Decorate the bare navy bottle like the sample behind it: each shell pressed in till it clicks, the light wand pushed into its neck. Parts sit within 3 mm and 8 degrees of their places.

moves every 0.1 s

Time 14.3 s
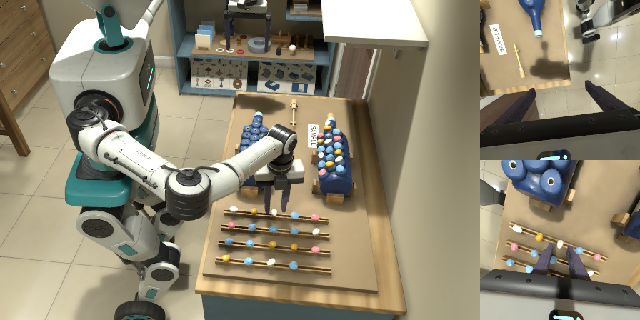C544 R529730440500600500599500511036e478651386 L510685591500600500401500511128e443629624

R500513501
R500512501
R500508501
R500504500
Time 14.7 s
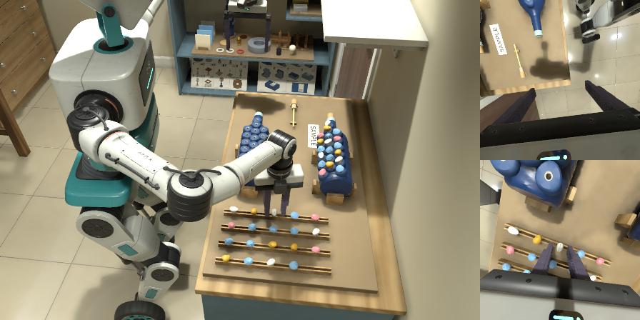C544 R528735440500600500599500511036e478653386 L510685591500600500401500511128e443629624

hold
hold
R500500500500501500464
hold
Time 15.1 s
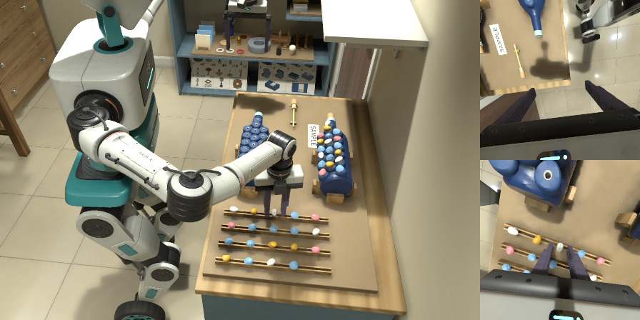C544 R528735440500600500600500510036e478653386 L510685591500600500401500511128e443629624

hold
hold
hold
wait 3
R500492500
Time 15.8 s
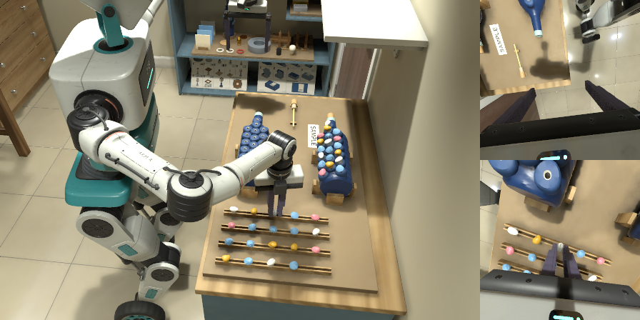C544 R528735440500600500600500510015e478653386 L510685591500600500401500511128e443629624

R500482500
R499469503500501500500
R498458507500502500500
R498450517500503500500e504476506
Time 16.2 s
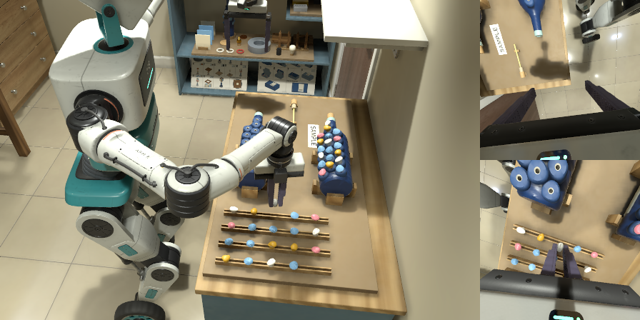C544 R528725441500600500600500509015e478648386 L510685591500600500401500511128e443629624

R496449530500504501500e511474517
R494459544500504501500
R493472554500504500500
R493484560500504500500 L501500500
